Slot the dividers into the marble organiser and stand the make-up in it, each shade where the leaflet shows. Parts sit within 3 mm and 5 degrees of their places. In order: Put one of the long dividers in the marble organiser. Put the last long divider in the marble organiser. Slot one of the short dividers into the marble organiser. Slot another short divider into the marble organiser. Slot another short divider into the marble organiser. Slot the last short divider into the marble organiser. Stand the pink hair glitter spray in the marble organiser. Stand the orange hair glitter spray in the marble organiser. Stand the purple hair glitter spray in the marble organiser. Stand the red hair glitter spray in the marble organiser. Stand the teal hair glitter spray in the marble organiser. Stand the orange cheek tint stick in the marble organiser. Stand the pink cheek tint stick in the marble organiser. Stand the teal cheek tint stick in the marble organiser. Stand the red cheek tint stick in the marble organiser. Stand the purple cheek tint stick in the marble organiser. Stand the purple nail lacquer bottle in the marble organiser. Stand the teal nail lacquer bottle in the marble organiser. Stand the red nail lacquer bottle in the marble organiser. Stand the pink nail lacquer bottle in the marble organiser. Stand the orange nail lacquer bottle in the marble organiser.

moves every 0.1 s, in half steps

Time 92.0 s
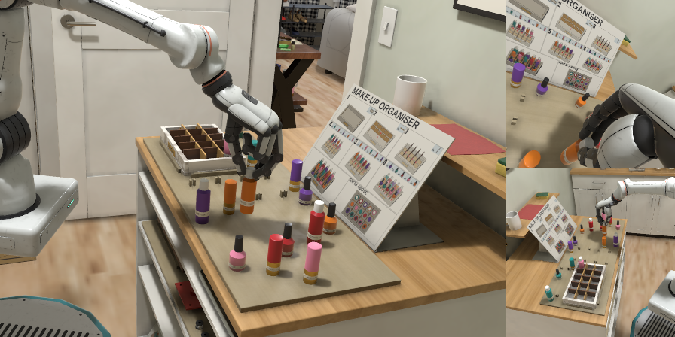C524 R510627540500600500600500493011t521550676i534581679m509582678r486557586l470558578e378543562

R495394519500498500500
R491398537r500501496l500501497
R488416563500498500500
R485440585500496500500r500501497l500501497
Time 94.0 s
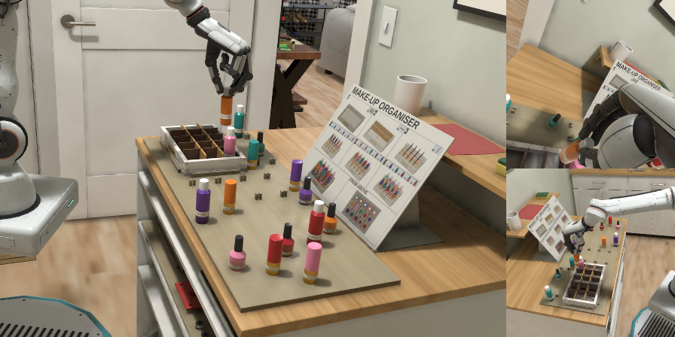C524 R492612635502600499600498502011t521550676i534581678m509582677r486561579l469560572e371542573

R498576497
R499554496
R499528496
hold
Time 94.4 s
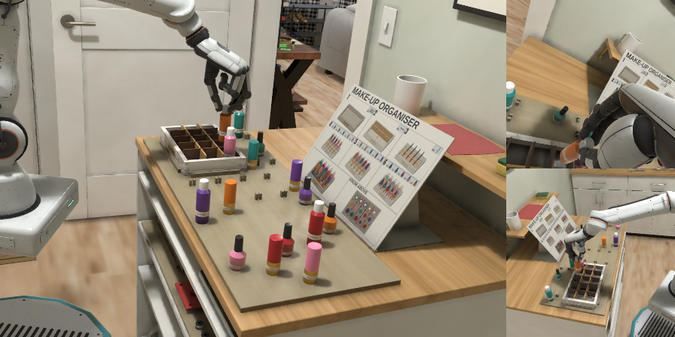C524 R492622635502600500600498503011t521550676i534581678m509582677r486561579l469560572e372543573

hold
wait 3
R499498496
hold
R499498496
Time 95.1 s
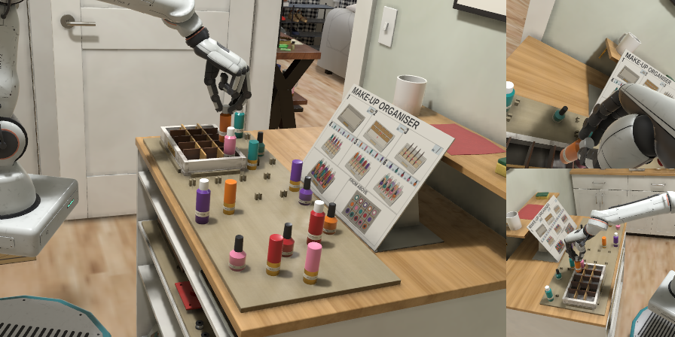C524 R492622634502600500600498503011t521550676i534581678m509582677r486561579l469560572e372543573

hold
hold
hold
R499508498498500501500
R500518500498500504500
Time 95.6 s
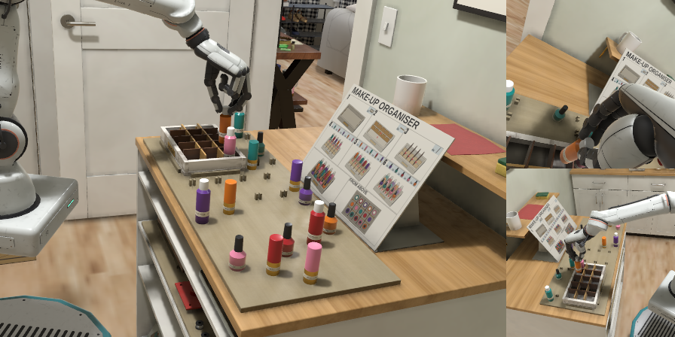C524 R492624634501600500600499503011t521550676i534581678m509582677r486561579l469560572e372543573

R500530500498500504500
R499536498
R498538497
R498530497
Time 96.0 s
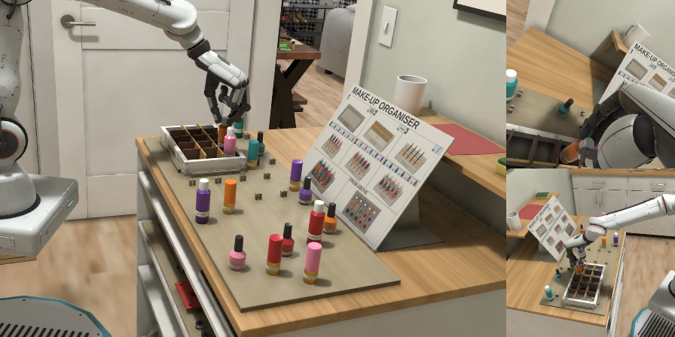C524 R492632634500600499600500503011t521550676i534581678m509582677r486561579l469560572e374543575

R499518498
R499512498
hold
hold
hold
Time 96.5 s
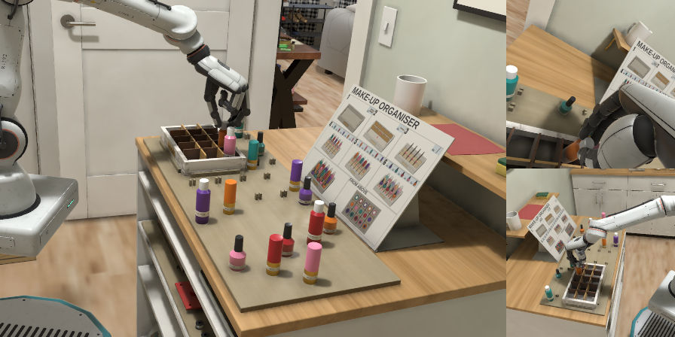C524 R492634634500600499600500503011t521550676i534581678m509582677r486561579l469560572e375543575

R498500497t501509498i499495499m500496499
Rt500503499i500498499m500499499
R499500498t500499500i500501500m500501500
Rt500499500m500501500
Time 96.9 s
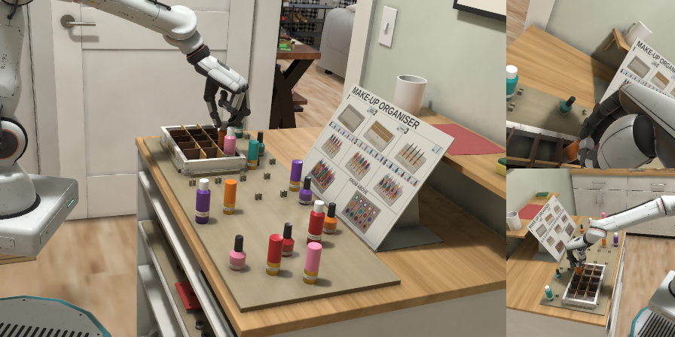C524 R492634634500600499600500503012t521549676i535581678m509583677r486561579l469560572e375543575

Rt500498500i500502500m500502500
R498492497t500498500i500503500m500503500
R498470497t500494500i500508500m500506500r500499502l500499502
R500444490m500506500r500500505
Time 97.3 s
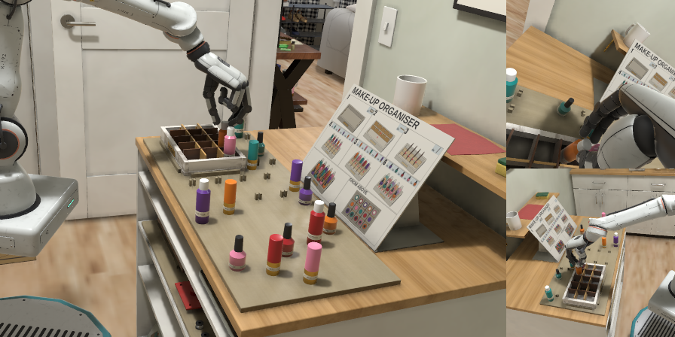C524 R492630634500600499600500503023t521544677i534588678m509589678r486561581l469559573e374543575

R496434460500498500500i499505500r500499506l501497507
R493442429r500495506l501498504
R490462406501498502500r500496506l501498507
R489480395r500499507l501499506
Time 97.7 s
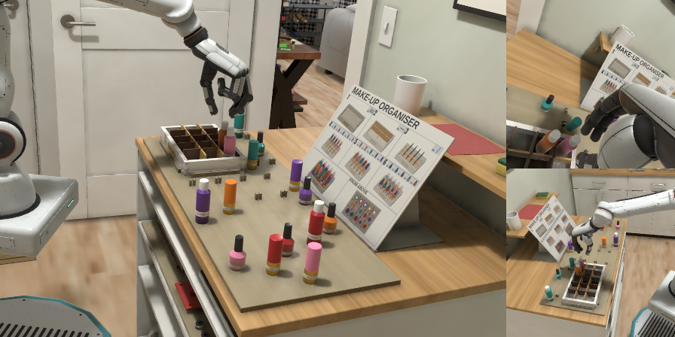C524 R491620618500600500600500504028t521542676i534591678m509591678r486556589l469556581e366542569

R489494392500498500500l501499505
R489498392r500500503
R489498392498498501500r500500501l500500501
R488498390498498501500
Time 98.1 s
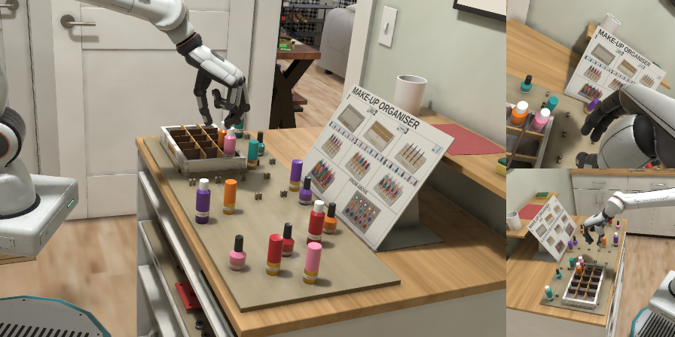C524 R489620594500600500600500506028t521542676i534591678m509591678r486557594l470555584e357542566

R488498390499498498500
R488500390497498500500
R490500393498498501500
R490500393498498501500
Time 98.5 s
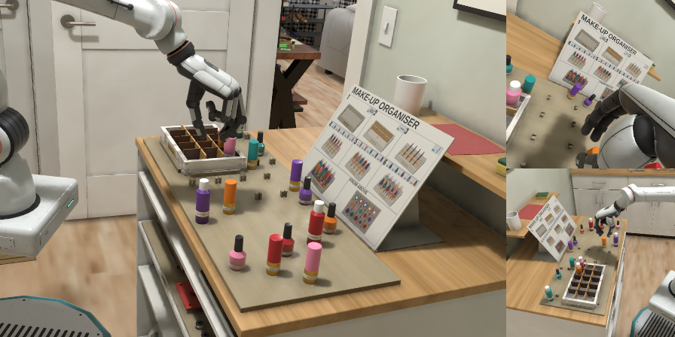C524 R487620571500600501600500508028t521542676i534591678m509591678r486557594l470555585e352542567

R489504392
R488510393497498500500
R489528402
R492542418498498501500
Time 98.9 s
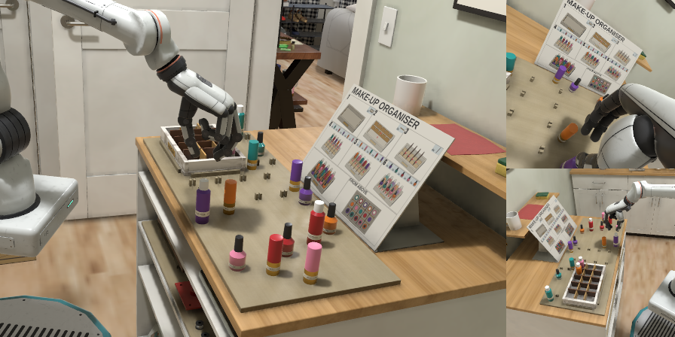C524 R485623551501600501600499510028t521542676i534591678m509591678r486557594l470555585e354542569

R495548448
R498542474
R498526491
hold
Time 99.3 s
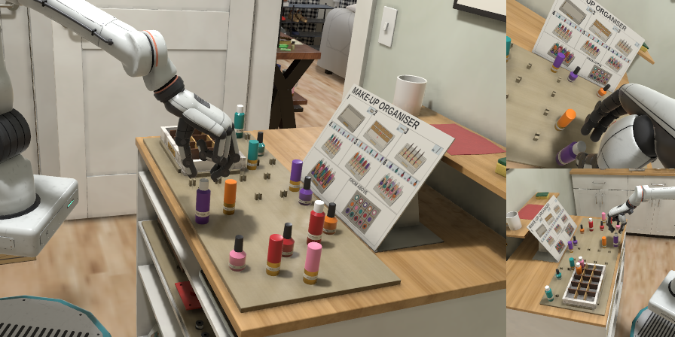C524 R485632543500600500599500510028t521542676i533591678m509591678r486557594l470555585e358542568

hold
hold
hold
R498500501
R500500503
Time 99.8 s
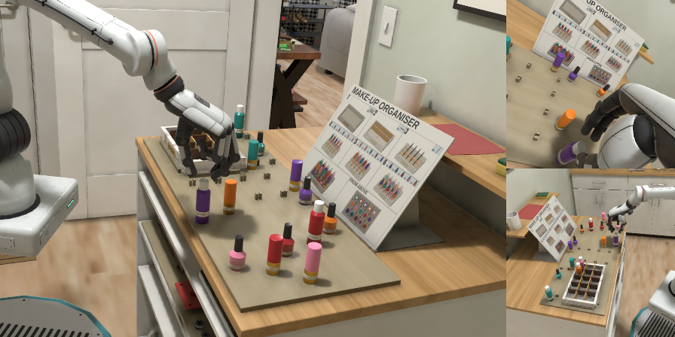C524 R485631543500600500599500510028t521542676i533591678m509591678r486557594l470555585e358542568

hold
hold
hold
R497514500t500505500i500495500m500496500
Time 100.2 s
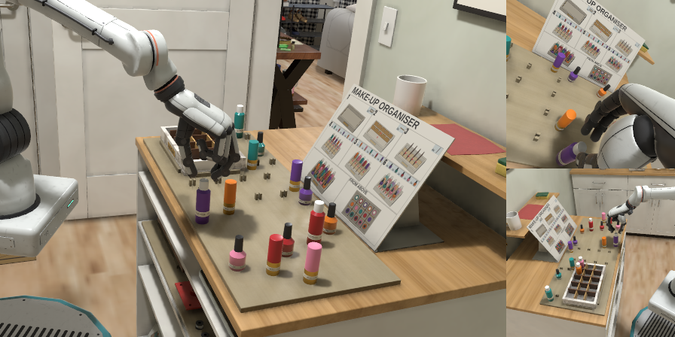C524 R485632544500600500599500510028t521542677i534591678m509591678r486557594l470555585e358542568

R497528500
R500530500t500505500i500495500m500496500
R500520500t500504500i500495500m500496500
R499514498t500504500i500495500m500496500
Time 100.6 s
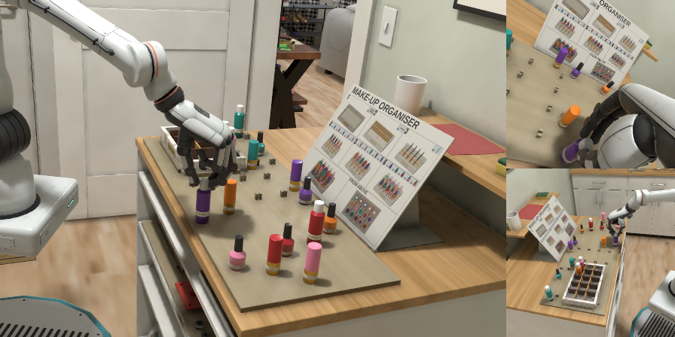C524 R485638544500600500599500510015t521548677i534583678m509585678r486557594l470555585e360542568

R499506498t500504500i500495500m500495500
Rt500501500i500499500m500501500
R498500501t501505498i499498499m500499499r500500499l500500499
Rt501510497i499496498m500497498r500500496l501501496
R500496500t501512496i499494498m500494498r500500496
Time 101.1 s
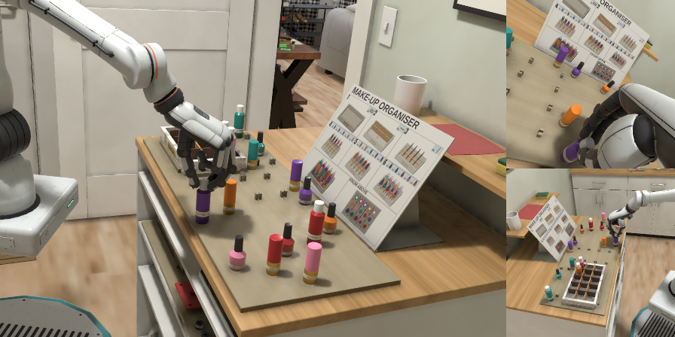C524 R485638544500600500599500510013t521549676i534582678m509584678r486557593l469555584e360542568

R500472500r500500496l501501496
R498444501t501511497i499494498r500500496l501501497
R497418510i499493498r500500496l501501497
R499404518r500501496l500501497
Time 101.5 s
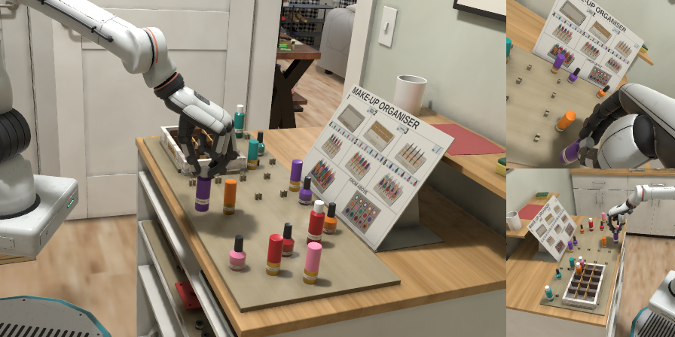C524 R485630544500600500599500510011t521550676i534582678m509584678r486557587l470557579e357542569

R500400533500502500500r500501496l500500497
R503406546i498494498r499501496l500501497
R502414562500502500500
R503426576m499495498r499501497l500501498
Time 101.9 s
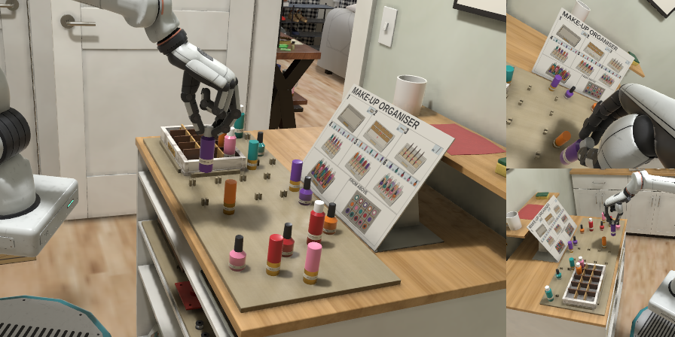C524 R485607554501600499600499509011t521550676i534581678m509584678r486558582l470558574e351542569

R504442586
R503452594r500502498l500501498
R502468597502502499500
R503476604
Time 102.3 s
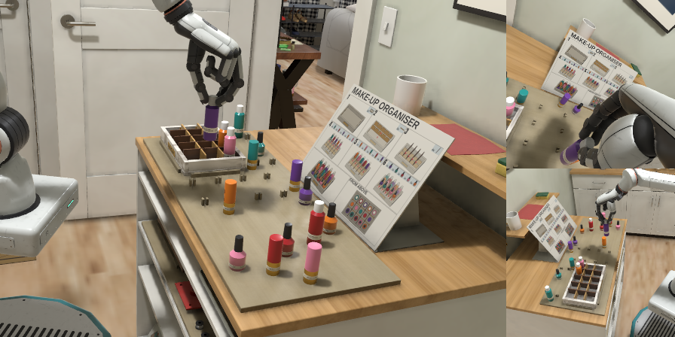C524 R485597575501600499600499507011t521550676i533581678m509583678r486560580l469560572e349543567

R503484604
R504490606503502500500
R503496604
R503500604502500499500
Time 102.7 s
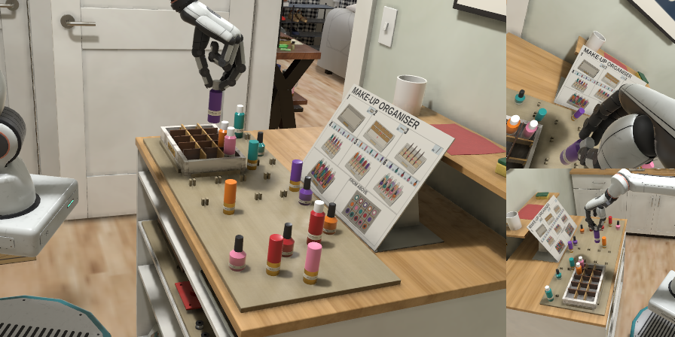C524 R486595598501600499600499505011t521550676i533581678m508583678r486560579l469560572e354542565

R503498604502500499500
R503500604
R503500602502502499500
R503500602
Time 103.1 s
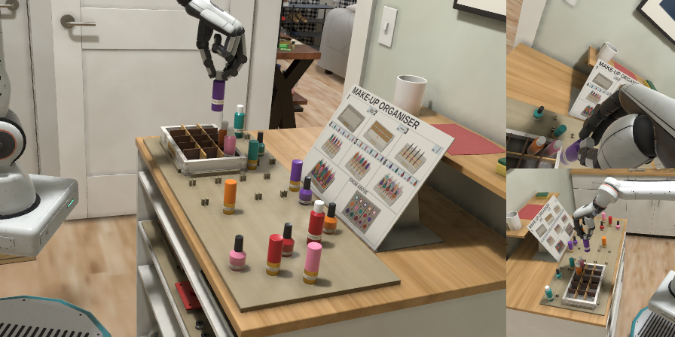C524 R487595621502600499600498504011t521550676i533581678m508583678r486560579l469560572e362542567

R503510602
R502524597504500499500
R502550577
R500574556502500499500
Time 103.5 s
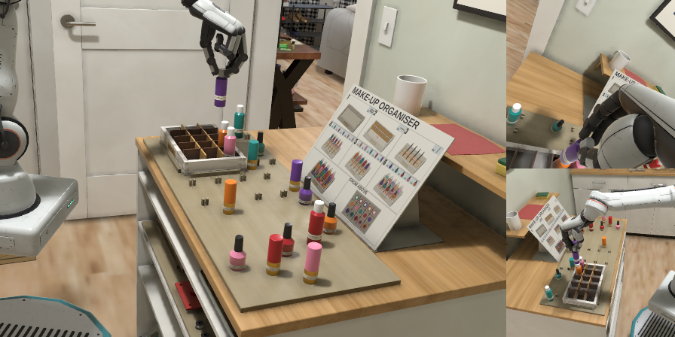C524 R487601642502600499600498503011t521550676i533581678m508583678r486560579l469560572e371542574

R498590527
R498590507
R498572497
R498550494
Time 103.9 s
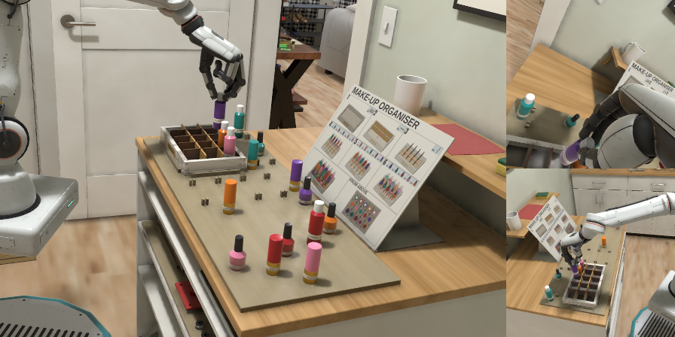C524 R487617646502600499600498503011t521550676i533581678m508583678r486560579l469560572e373543576

R498524494
R499506496
hold
R499498498
R499500498
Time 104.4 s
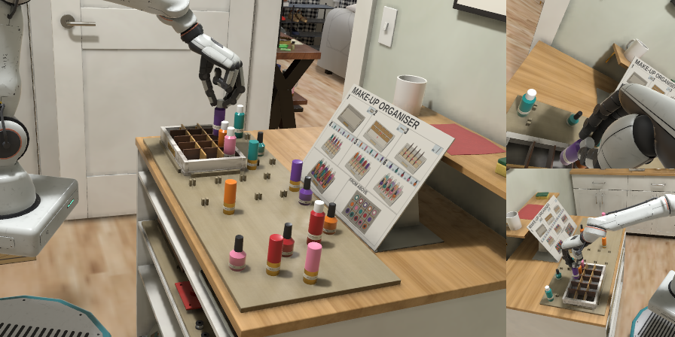C524 R487622646503600500600498503011t521550676i533581678m508583678r486560579l469560572e373543576

R497508500502500499500
R497518500
R497530500
R496540498
